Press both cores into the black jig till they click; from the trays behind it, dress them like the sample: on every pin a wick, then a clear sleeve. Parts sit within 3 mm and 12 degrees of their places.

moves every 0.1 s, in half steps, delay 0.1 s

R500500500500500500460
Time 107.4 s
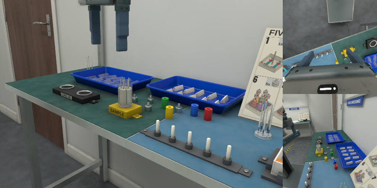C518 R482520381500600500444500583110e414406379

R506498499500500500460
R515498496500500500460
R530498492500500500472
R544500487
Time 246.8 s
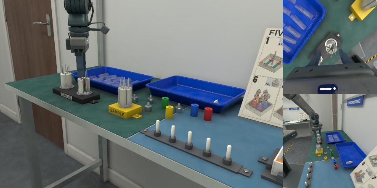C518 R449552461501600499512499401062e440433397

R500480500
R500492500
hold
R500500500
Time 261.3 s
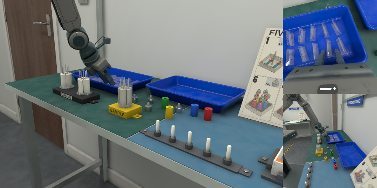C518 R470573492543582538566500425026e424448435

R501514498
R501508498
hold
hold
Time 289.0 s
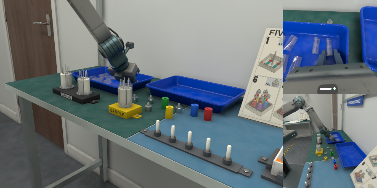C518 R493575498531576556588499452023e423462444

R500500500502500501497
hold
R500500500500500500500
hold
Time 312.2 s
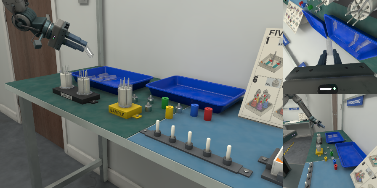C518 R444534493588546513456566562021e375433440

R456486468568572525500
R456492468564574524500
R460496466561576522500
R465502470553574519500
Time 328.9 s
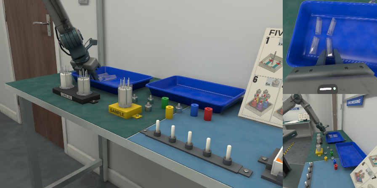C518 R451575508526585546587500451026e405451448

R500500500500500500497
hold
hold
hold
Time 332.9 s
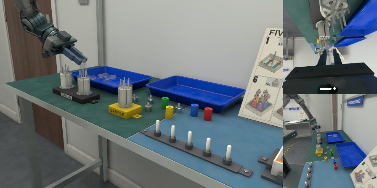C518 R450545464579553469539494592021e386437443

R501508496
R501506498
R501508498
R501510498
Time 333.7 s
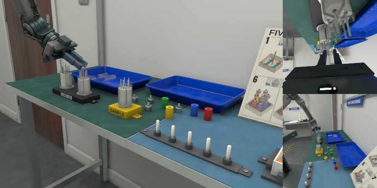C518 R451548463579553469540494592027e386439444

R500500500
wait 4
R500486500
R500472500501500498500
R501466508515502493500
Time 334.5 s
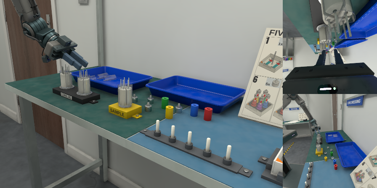C518 R451546464579553469539494592027e386437443

R504468518531504488506
R506476539554508480500
R512484555572510476500e463500503
R512494573584512479500e465510511
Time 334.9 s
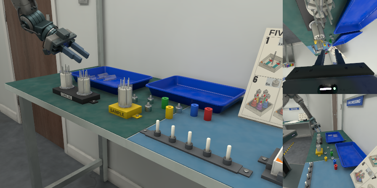C518 R452540469584551480541465584033e381435441

R514500579591512487500
R516506581594514496500
R516510581594516504500
R515512585594518514500
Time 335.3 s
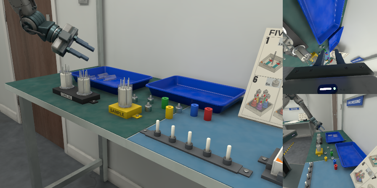C518 R455541487587549507544417534033e378438444

R515518585594520524500
R517524586593524535500
R518530585590528543500
R516536583584532551500
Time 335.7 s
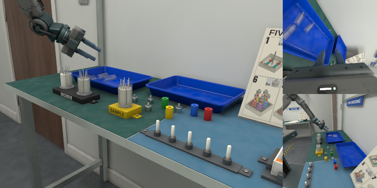C518 R458545503580554525559422479033e385441446

R514542579577534558500
R513550571565536560500
R513558561555536557500
R510562544542530548500
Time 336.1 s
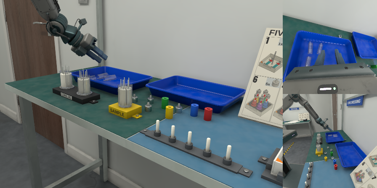C518 R461554518565566538568471433033e399448448

R507558527529522536500
R502546514516512522500
R501534506509506511500
R500518500
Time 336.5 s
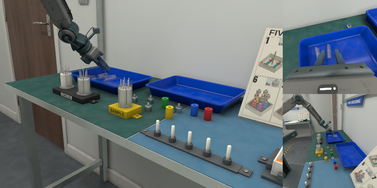C518 R462565523555572542562499421033e407455449

hold
hold
R500500500
hold
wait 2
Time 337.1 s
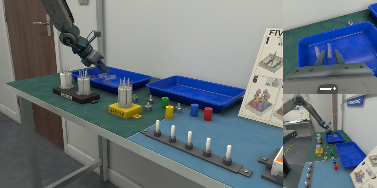C518 R462566523555572543561500421033e408455449

R500510500
R499522502500498500500
R499532502
R499534502501498498493
R498530499
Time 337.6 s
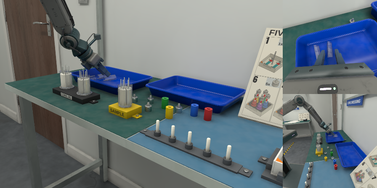C518 R462572524555572543562500422031e410459450

R498522499e500516507
R500512500
hold
R500504500
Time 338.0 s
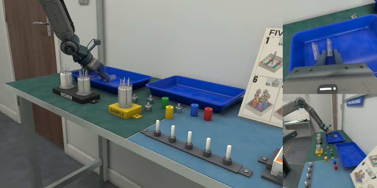C518 R462575524555571544563500422026e410462451

hold
hold
R500502500499500502497
R500500500499500502496
hold
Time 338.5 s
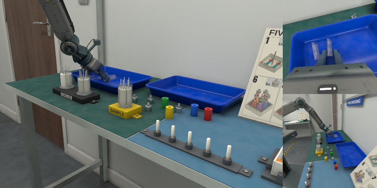C518 R462575524555572543562499422022e410462451

R500500500502500501497
hold
hold
R500500500
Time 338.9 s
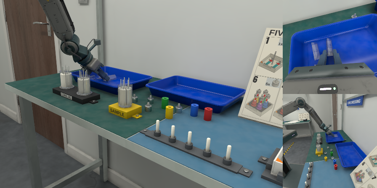C518 R462575524554572544562500422021e410462451

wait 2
R500492500
R498482499498500499500
R498464496496500499500
R496450495493498500500
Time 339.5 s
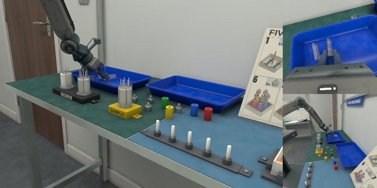C518 R462572524554572543562499422021e408459450

R495438489487496501500
R491434486483494500500
R485434479477494501500
R484438471472494502500
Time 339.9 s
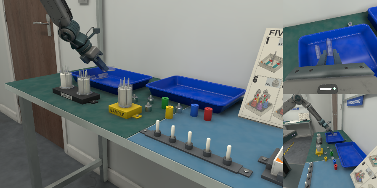C518 R460558521553577536565491425021e403448447

R478438459462492505500
R469436451451488509500
R459434441438486517500
R454436430428482524500
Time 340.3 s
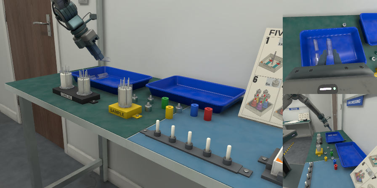C518 R455547513548586518570475433021e412440436

R449442421418480535500
R443450415412480543500
R443460415413480548500
R448470418421480551500
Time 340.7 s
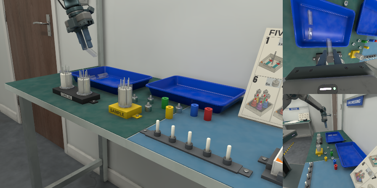C518 R444536497525592471586465462021e418445437

R456484424433480552500
R464496434446484547500
R474506451460488538500
R482512467473492527500
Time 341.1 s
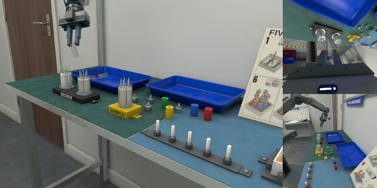C518 R435533483501576436598486486021e422455441

R491514481485494517500
R497512490491498509500
R500508497
hold
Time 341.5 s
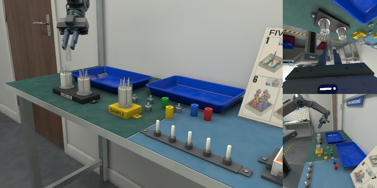C518 R433535480495569428599496490021e424459442

R500500500
hold
hold
R502506501501498498500
R503514500
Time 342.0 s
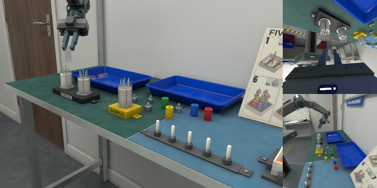C518 R433536480496569428599495491021e424460443

R503522500
R503526500
R502528501
R500526500
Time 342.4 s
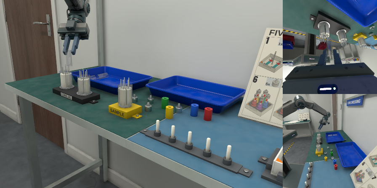C518 R433542480496569428599495491021e424462443

R500522500
R500518500
R498514499
R497510498500502500500
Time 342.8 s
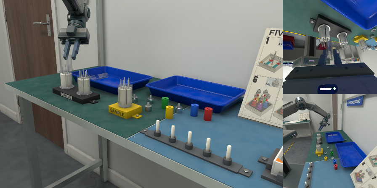C518 R433545480496569428599495491021e424464444

R497506498
R497506498
R498508499
R498510499
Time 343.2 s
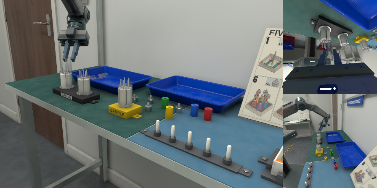C518 R433546480496569428599495490021e425465444

R500508500500498500500
R500504500500496500506
hold
hold
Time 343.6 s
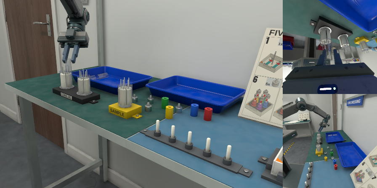C518 R433547480497569428600495492027e424466445

R503500500
hold
hold
hold
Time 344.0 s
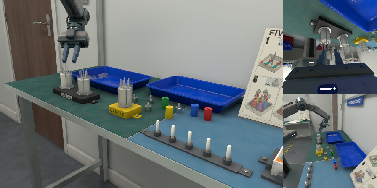C518 R433548480497569428600495492027e425466445

hold
R498488499
R499474502501498498500
R500466507505498489500
R503470517510498475506
R505482534523496458500
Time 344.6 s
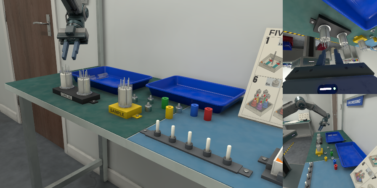C518 R433542481504572431599488492029e422460444

R510494551538494441500
R509504566554496435500
R512510573569500439500
R515518575582504448500
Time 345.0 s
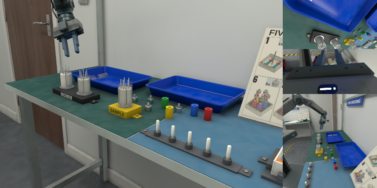C518 R435542494539582458586451483033e411448443

R514524572590506461500e452440478
R512532568588508477500
R510536561584508489500
R510540551573510501500
